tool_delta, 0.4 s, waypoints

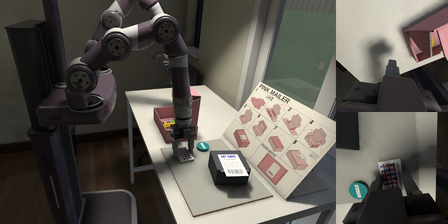R 87 588 776, 7 98 -20, -94 0 -33, 57. L 24 435 1195, 0 100 1, -37 1 -93, 0. Base. Camera 1433, 2 46 89, 100 -4 0

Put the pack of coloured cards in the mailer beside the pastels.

R512500440506501473485 L500500500 B500500500
